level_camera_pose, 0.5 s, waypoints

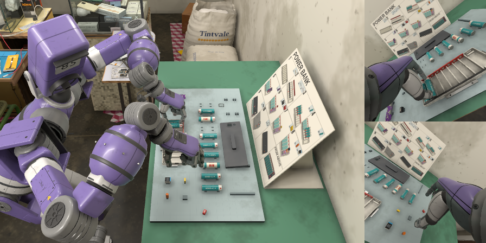R 2 749 632, 0 100 -1, 100 0 0, 51, tips 15 2 124, 15 92 126, 6 44 75, -10 41 66. L -37 860 929, 0 100 0, -100 0 0, 21, tips 15 -21 124, 15 -71 125, 6 -44 74, -10 -40 66. Base. Camera 911, -1 68 73, 100 1 0
R501687408500600499600500500051t500500500i500500500m500500500r500500500 L491715482500600500400500500021t500500500i500500500m500500500r500500500 B500500500

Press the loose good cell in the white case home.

R500687408500600499600500500050 L491718482500600501400500499024t500501500i499496500m500501500r500500501 B500499500
